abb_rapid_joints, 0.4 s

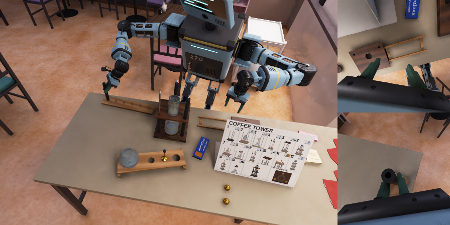R joints 109 77 -102 108 -140 67 -90, 524 -532 105, 47 -44 -77, -68 -73 0, 20. L joints 130 67 -103 133 93 -85 51, 378 279 189, 2 0 -100, -25 -97 0, 72. Torso joints 412. Base. Camera 1260 225 993, -62 -24 -74, -41 91 5
T_ROB_R: MoveAbsJ [108.8,77.0,-102.3,107.6,-139.9,66.7,-89.9], vmax, fine, tool0;
T_ROB_R: g_MoveTo 19.9;
T_ROB_L: MoveAbsJ [130.5,66.6,-103.3,132.7,93.0,-85.4,51.1], vmax, fine, tool0;
T_ROB_L: g_MoveTo 72.0;
Set_torso [411.6];
Set_base [0.0,0.0,0.0];

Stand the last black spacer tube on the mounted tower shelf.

T_ROB_R: MoveAbsJ [111.3,78.4,-99.9,109.2,-136.9,69.8,-93.4], vmax, fine, tool0;
T_ROB_R: g_MoveTo 9.9;
